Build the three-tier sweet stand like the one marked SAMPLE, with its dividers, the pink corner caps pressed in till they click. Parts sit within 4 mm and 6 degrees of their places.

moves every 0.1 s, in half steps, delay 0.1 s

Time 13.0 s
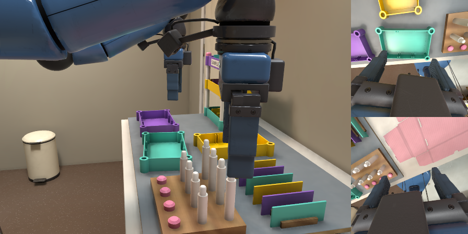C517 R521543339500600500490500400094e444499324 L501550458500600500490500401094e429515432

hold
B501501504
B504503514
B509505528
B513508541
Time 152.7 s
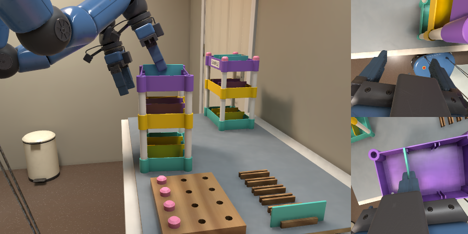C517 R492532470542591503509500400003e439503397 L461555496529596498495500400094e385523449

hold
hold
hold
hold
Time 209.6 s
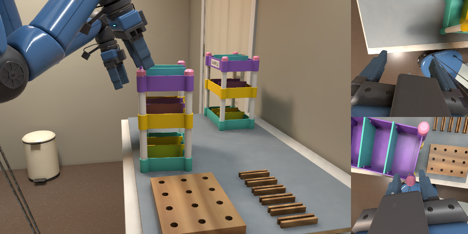C517 R483526436537591520547500412040e430519368 L452554520529596498495500400094e390522459

hold
hold
hold
hold
hold
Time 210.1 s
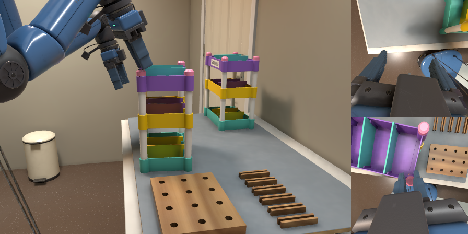C517 R483526436537591520547500412004e430519368 L452554520529596498495500400094e390522459

hold
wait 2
R499504498
R500508500
R500512500
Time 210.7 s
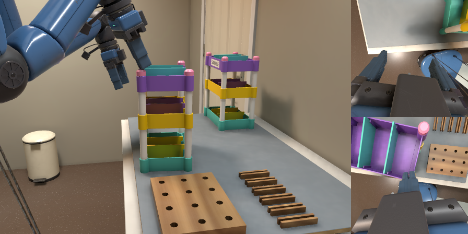C517 R483526436538590521547500412002e430519367 L452554520529596498495500400094e390522459

R500518500
R500524500
R503530500
R504534502
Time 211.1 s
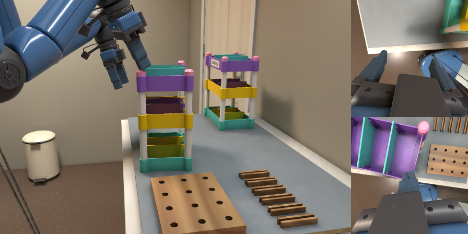C517 R482526436538590521547501412002e429520367 L452554519529596498495500400094e390522459

R503540500
R503532500
R503520500
R503510500
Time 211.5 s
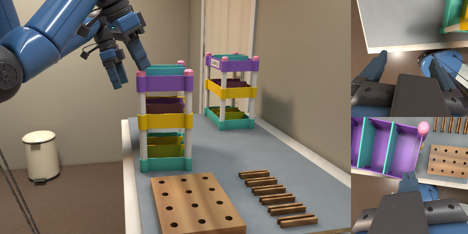C517 R482526436539590521547501412002e429520367 L451554519529596498495500400094e390522459

R501502502
R500492500
R500484500
R499486498
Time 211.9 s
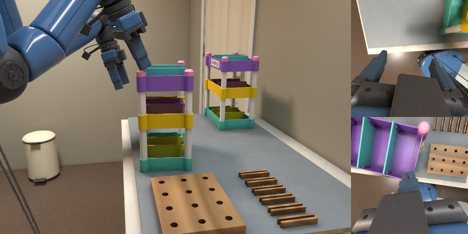C517 R483525436537591520547500412002e430519368 L452555520529596498495500400094e390522459

hold
hold
hold
hold
